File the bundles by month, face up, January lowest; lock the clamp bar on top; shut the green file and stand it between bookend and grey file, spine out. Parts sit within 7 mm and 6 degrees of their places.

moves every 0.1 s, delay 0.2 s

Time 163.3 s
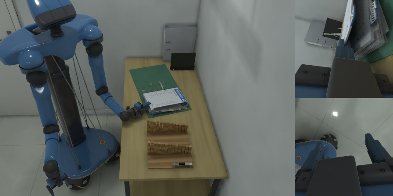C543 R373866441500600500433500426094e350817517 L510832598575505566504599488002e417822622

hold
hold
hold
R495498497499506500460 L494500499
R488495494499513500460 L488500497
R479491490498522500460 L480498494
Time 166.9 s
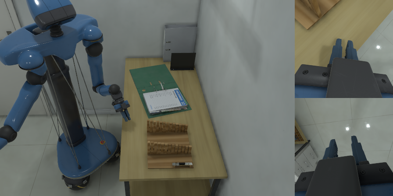C543 R265816407483598499598517504034e308780477 L473823544540573445419501442013e409822632

hold
hold
B500499503
B500499509
B501498517
B502497524
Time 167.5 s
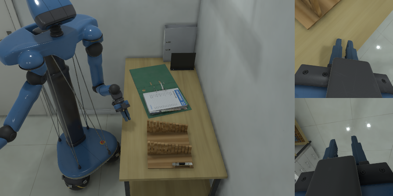C543 R266815406483598499598517503034e308779477 L473823545541573445419501441013e409822632

B502495530
B502494535
L500499500 B502494541
B502493548
B503492554
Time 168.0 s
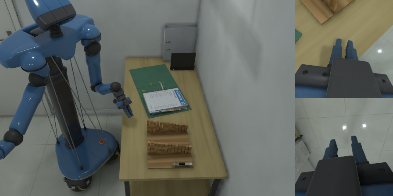C543 R287815394483598497597517514034e320779470 L477823555547573450426501433013e405822635

B503491559
B504491562
B504490567
B504490571
B504489575
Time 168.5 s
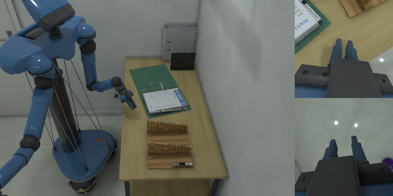C543 R333816378484598494592517535034e347779460 L483823577556573461443501418013e395822638

B505489577
B505488580
B505488581
B505488583
B505488583
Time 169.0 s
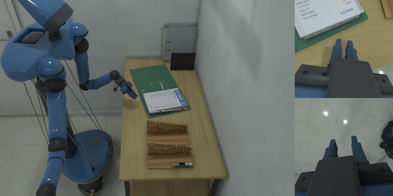C543 R397815373486598489578517560034e386779455 L483823607565573479469501405013e381822640

B505488583
B505488582
B505488582
B505488581
B504489579
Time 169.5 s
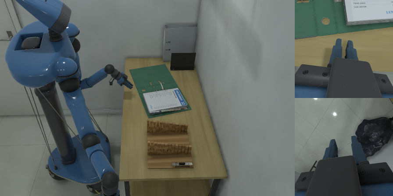C543 R459815386490598486557517580034e429779462 L474823634568573499497501400013e366822637

B504489576
B504489572
B504490569
B504491565
B504491561
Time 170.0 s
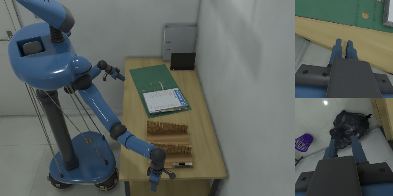C543 R520815421495598483529517594034e464779482 L456823661565573521530501404013e353822630

B503492555
B503493550
B502493545
B502494539
B502495532
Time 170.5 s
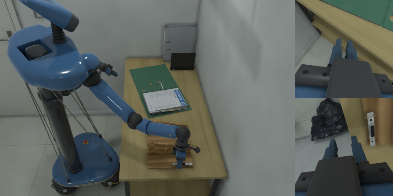C543 R554816455499598483508517598034e487779503 L439823675559573534549501413013e345822622

B502496526
B501497520
B500498513
B500499506
hold
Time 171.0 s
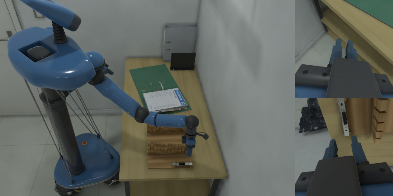C543 R567816473500598483497517598034e497779516 L430823681555573540558501419013e342822618

hold
hold
hold
R499508499
R498517497
R496528495500501500500
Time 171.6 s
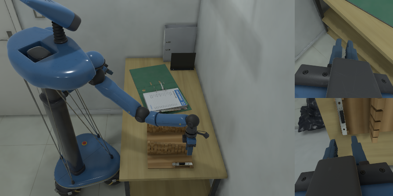C543 R568815474501598483497517598034e497779517 L429823681555573541559501419013e341822617

R496535493
R497531494500501500500
R498521497
R499510499
hold
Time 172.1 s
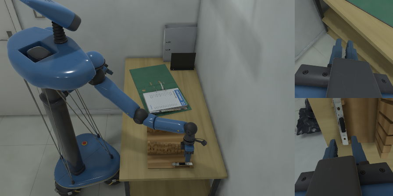C543 R566830472500599483498517598034e495783516 L429823681555573541559501419013e341822617

hold
hold
hold
R500503499
R500507499
R500511498
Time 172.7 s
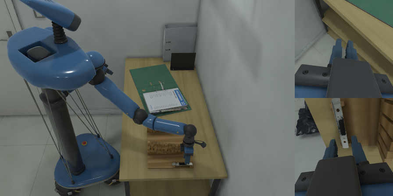C543 R566833471500598483498517598034e494783516 L429823681555573541559501419013e341822617

R500514497
R500514497
R500511498
R500508498
R500505499
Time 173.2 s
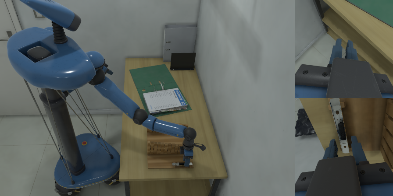C543 R566839470500599483498517598034e494783516 L429823681555573541559501419013e341822617

R500502499
hold
hold
R500499500500499500494
hold
R499500500500500500500
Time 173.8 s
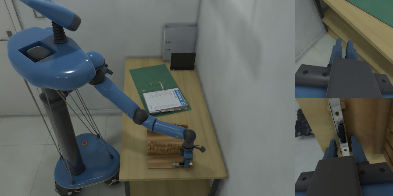C543 R566842469500598483498517598034e494783516 L429823681555573541559501419013e341822617

hold
R500500500
R500499500500500500494
hold
R500500500500500500494
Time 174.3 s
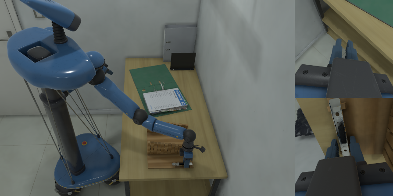C543 R566842469500598483498517598028e494783516 L429823681555573541559501419013e341822617

hold
R500500500500500500494
hold
R500500500500500500494
hold
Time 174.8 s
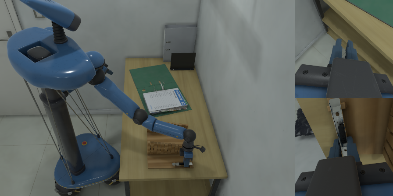C543 R566842470500598483498517598017e494783516 L429823681555573541559501419013e341822617

hold
R500493500
R500484501
R503473503499497500500
R507464508499493499500
R516458518498486499500
R524457529497479499500
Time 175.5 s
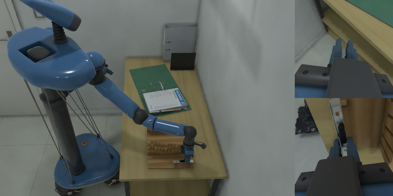C543 R567833470501598482494518598017e494783516 L429823681555573541559501419013e341822617

R528458539495473499500
R529462546495470498500
R527468552495468498500
R523473556495467499500
R519481561495467500500
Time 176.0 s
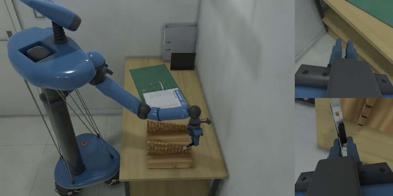C543 R580811490514597478452526584017e500781525 L429823681555573541559501419013e341822617

R516487565495466500500
R511494566496466500500
R507498567496467500500
R504502568495467500500
R502504569495467499500
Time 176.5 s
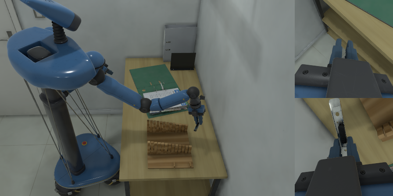C543 R589803521527595481415532541017e502783540 L429823681555573541559501419013e341822617

R498505569495467499500
R496505568495468498500
R494504568495468497500
R491503568494467497500
R489502568494467496500
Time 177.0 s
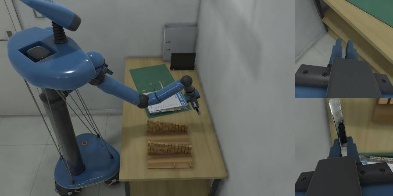C543 R589805563538592493410535474017e497789557 L429823681555573541559501419013e341822617

R487502568494467494500
R485500567494467493500
R482499567494468493500
R481499567494468491500
R478500566494468490500
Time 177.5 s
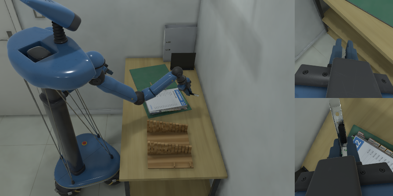C543 R581806601547588509448536423017e489794570 L429823681555573541559501419013e341822617

R475500565494468490500
R473500563495469490500
R472501560495471490500
R472501554496474490500
R477501541497480492500
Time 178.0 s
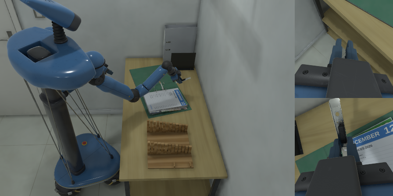C543 R568807636551581529508529405017e480798581 L429823681555573541559501419013e341822617

R485501526498487495500
R493499512499493498500
hold
hold
hold
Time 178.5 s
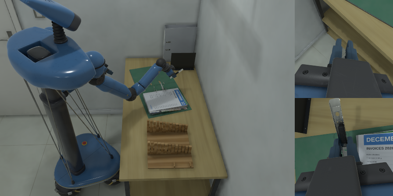C543 R559807653550577539536523410017e474800586 L429823681555573541559501419013e341822617

hold
R500496500e499497500 L500496500e500496500
R500489500e499490500 L500489500e500489500
R500482500e499483500 L500482500e500482500
R500477499e500479500 L499477500e501479501
R499473499e501478501 L499473499e503479502
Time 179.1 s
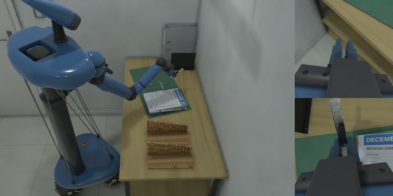C543 R559805653550577540536523410017e474798586 L429821681555573541559501419013e342820617

R499476500e500479501 L500476499e502480501
R500479501e500480500 L501478500e501480501
R500480500e499480500 L500480501e500480500
R500480500e499481499 L500481500e499480499
R500480500e499481499 L500480499e499480499
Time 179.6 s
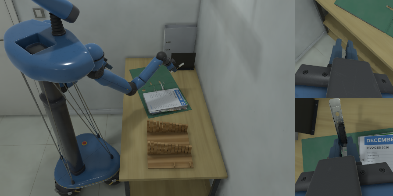C543 R559793653550577539536523410017e475786586 L429809681555573541559501419013e342809618

R500480500e499481499 L500480500e500480500
R500480499e499481499 L499480500e500480500
R500481500e499481499 L499481500e499480499
R500485500e498482498 L500485500e497480498
Re497489498 L500493500e497486498
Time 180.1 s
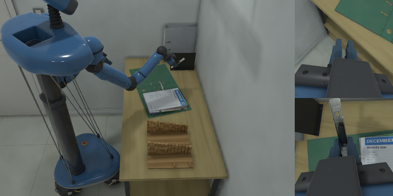C543 R559781653550577540536523410017e475775586 L429797681555573541559501419013e342797618

hold
L500500500
R500498500
hold
hold
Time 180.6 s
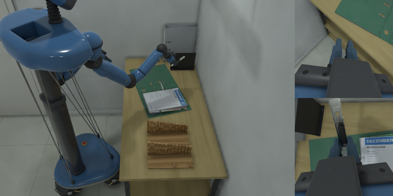C543 R559777652550577539536523410017e474770586 L429793681555573541559501419013e341792617

R500499500 B500500497
R500499500 B499501493
B499502492
hold
hold
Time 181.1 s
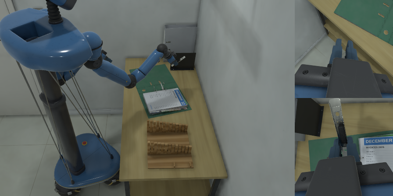C543 R560777651551577539535523409017e474770585 L430793681555573540558501419013e342792617

hold
hold
hold
hold
hold
